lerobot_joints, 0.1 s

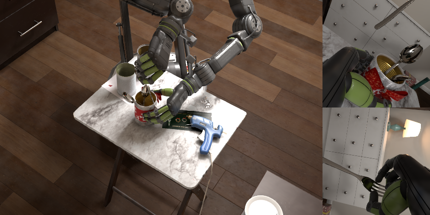R joints 112 17 -114 89 -130 98 -132, 593 -191 275, 10 -81 -58, 99 6 8, 10, tips 18 29 107, 18 63 109, 6 45 62, -10 42 56, -22 42 51. L joints 44 14 -63 75 -95 16 -143, 528 -146 64, -17 -94 -30, -98 18 0, 75, tips 15 -1 125, 21 -91 126, 4 -92 126, -13 -91 122, -27 -89 109. Torso joints 254. Camera 1347 -297 1064, -62 15 -77, 18 98 5
{"right_j1.pos": 112.3, "right_j2.pos": 17.4, "right_j3.pos": -113.6, "right_j4.pos": 89.2, "right_j5.pos": -129.8, "right_j6.pos": 98.3, "right_j7.pos": -132.2, "right_grip.pos": 11, "right_thumb_x.pos": 17.6, "right_thumb_y.pos": 28.7, "right_thumb_z.pos": 107.2, "right_index_x.pos": 18.1, "right_index_y.pos": 62.9, "right_index_z.pos": 108.7, "right_middle_x.pos": 6.2, "right_middle_y.pos": 45.3, "right_middle_z.pos": 62.4, "right_ring_x.pos": -10.5, "right_ring_y.pos": 42.5, "right_ring_z.pos": 55.9, "right_little_x.pos": -22.0, "right_little_y.pos": 41.6, "right_little_z.pos": 51.1, "left_j1.pos": 43.7, "left_j2.pos": 14.0, "left_j3.pos": -63.2, "left_j4.pos": 75.3, "left_j5.pos": -95.2, "left_j6.pos": 16.2, "left_j7.pos": -143.1, "left_grip.pos": 78, "left_thumb_x.pos": 15.1, "left_thumb_y.pos": -1.4, "left_thumb_z.pos": 124.6, "left_index_x.pos": 20.8, "left_index_y.pos": -91.3, "left_index_z.pos": 125.5, "left_middle_x.pos": 3.9, "left_middle_y.pos": -92.1, "left_middle_z.pos": 125.6, "left_ring_x.pos": -12.6, "left_ring_y.pos": -90.6, "left_ring_z.pos": 121.5, "left_little_x.pos": -27.2, "left_little_y.pos": -89.3, "left_little_z.pos": 108.8, "t1.pos": 253.7}

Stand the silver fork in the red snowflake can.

{"right_j1.pos": 114.5, "right_j2.pos": 19.2, "right_j3.pos": -115.5, "right_j4.pos": 98.4, "right_j5.pos": -130.9, "right_j6.pos": 99.3, "right_j7.pos": -134.2, "right_grip.pos": 0, "right_thumb_x.pos": 18.2, "right_thumb_y.pos": 36.6, "right_thumb_z.pos": 103.8, "right_index_x.pos": 19.6, "right_index_y.pos": 53.3, "right_index_z.pos": 104.1, "right_middle_x.pos": 6.2, "right_middle_y.pos": 44.5, "right_middle_z.pos": 63.2, "right_ring_x.pos": -10.7, "right_ring_y.pos": 42.7, "right_ring_z.pos": 55.5, "right_little_x.pos": -21.5, "right_little_y.pos": 41.7, "right_little_z.pos": 51.8, "left_j1.pos": 43.7, "left_j2.pos": 14.0, "left_j3.pos": -63.2, "left_j4.pos": 75.3, "left_j5.pos": -95.2, "left_j6.pos": 16.2, "left_j7.pos": -143.1, "left_grip.pos": 63, "left_thumb_x.pos": 15.8, "left_thumb_y.pos": -11.1, "left_thumb_z.pos": 125.2, "left_index_x.pos": 21.1, "left_index_y.pos": -85.8, "left_index_z.pos": 126.3, "left_middle_x.pos": 4.0, "left_middle_y.pos": -90.2, "left_middle_z.pos": 125.7, "left_ring_x.pos": -12.5, "left_ring_y.pos": -89.4, "left_ring_z.pos": 121.6, "left_little_x.pos": -27.2, "left_little_y.pos": -89.9, "left_little_z.pos": 108.9, "t1.pos": 253.8}
